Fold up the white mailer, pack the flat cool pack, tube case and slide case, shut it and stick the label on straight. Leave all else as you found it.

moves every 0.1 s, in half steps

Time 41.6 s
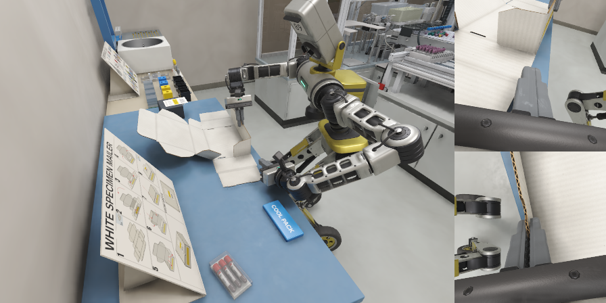C536 R512637494510591460403500476003e523609582 L531641436457522588590500544000e613591388

R496478500 L553504505
R491446499 L516502502502500499500
R486430497
R483430494501500502500 L500502500
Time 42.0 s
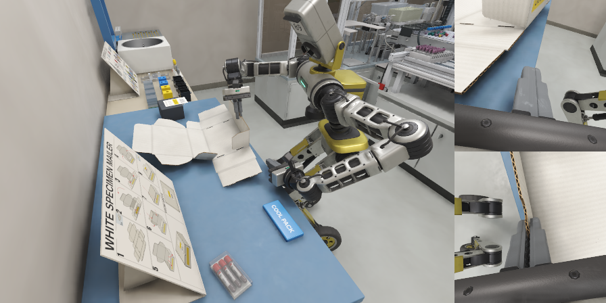C536 R510625493510591460403500475003e522603580 L535642437456520588590500544000e618589389

R478430494500500504500
R476436494498500507500 L495500498
R486462497 L465500492
R495488498 L433502483
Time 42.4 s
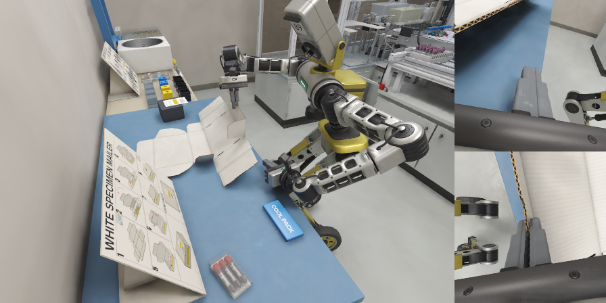C536 R506615492507591460403497475003e522596576 L530642435457521588590500544000e615590389

L419502480
R502504499 L424500482
R510522503502500499500e501506513 L453498490
R517544506503500497500 L484498498e493506498
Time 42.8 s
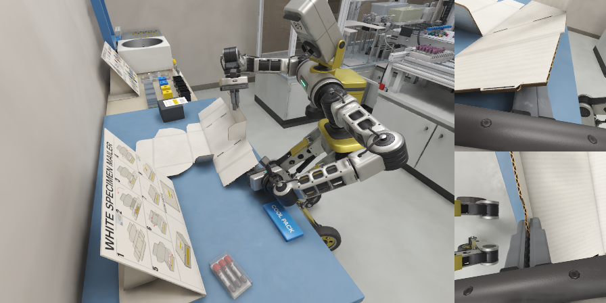C536 R508617492508591460403497475003e522596577 L517641432457520588590500544000e603595386

R518552508502500495500
R517554504 L501498502
R514552503501500497500 L498494505
R512556504e504526516 L497496510500502500500
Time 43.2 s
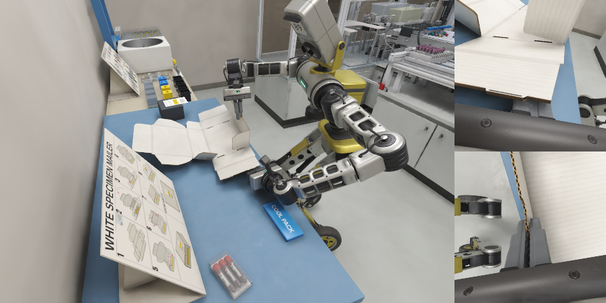C536 R511630493509591460403499476003e522604580 L517641433457521588590500544000e604596386

R510558503 L496496512
R510554503 L495492515498504501500
R505534502504500499500 L491476521496508500500
R503512501 L486460529494512496500
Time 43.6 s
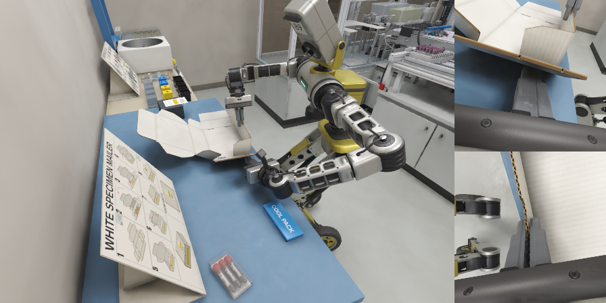C536 R512637494509591460403499475003e523609583 L515637437461523589592500539000e603596386

L482462537491514495500
L479472540490516495500
L486484525493510498500
L495494509
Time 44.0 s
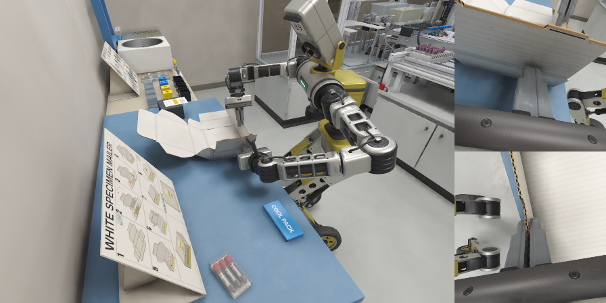C536 R512637494509591460403499475003e523609583 L512632443470529591595500531000e598598386

hold
L500500500500500500500
hold
L494500500499500498533
L466504496499502492500
